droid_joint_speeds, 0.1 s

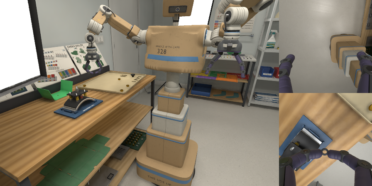R joints -35 137 18 101 -55 30 4, 378 -447 194, 0 0 -100, -64 77 0, 9, tips 0 -14 130, 0 11 130. L joints 143 35 -134 100 -74 38 -126, 387 332 285, 0 0 -100, 0 -100 0, 126, tips 0 75 146, 0 -74 147. Torso joints 501. Base. Camera 1194 298 485, -83 -41 -38, -44 90 -2

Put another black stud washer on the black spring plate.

[-0.04, 0.02, 0.01, -0.04, 0.01, 0.02, -0.01, 1.00, 0.000, 0.000, 0.000, 0.000, 0.000, 0.000, -0.03, -0.03, -0.01, -0.05, 0.01, 0.01, -0.02, 0.00, 0.000, 0.000, 0.000, 0.000, 0.000, 0.000, 0.000, 0.094, -0.001, 0.00]
